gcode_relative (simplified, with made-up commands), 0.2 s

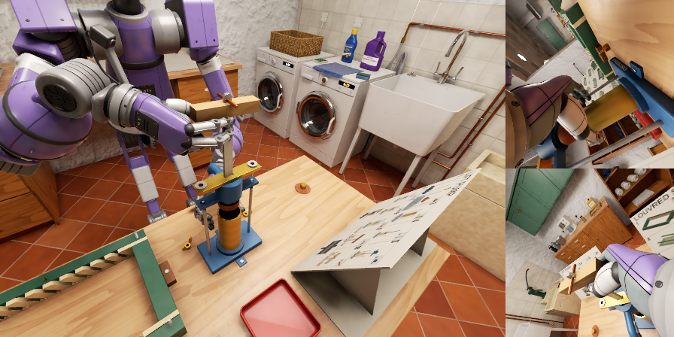R 572 6 388, 4 97 -22, 97 -9 -24, 0, tips 11 39 123, 24 51 125, 5 56 125, -10 43 55. L 551 11 115, 100 1 0, -1 100 0, 74, tips 15 -2 124, 21 -91 125, 4 -92 125, -13 -92 122. Base. Camera 877 -166 572, -61 48 -63, 58 81 5

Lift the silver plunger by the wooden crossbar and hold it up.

T1 G91 G1 X-0.1 Y0.6 Z-0.8 A0.0 B0.4 C-0.1 S0.0
T1 M100 (thumb) 1.1 0.0 -0.9
T1 M100 (index) -0.2 -1.4 -0.2
T2 G91 G1 X9.4 Y0.5 Z0.0 A0.0 B0.0 C0.0 S74.3
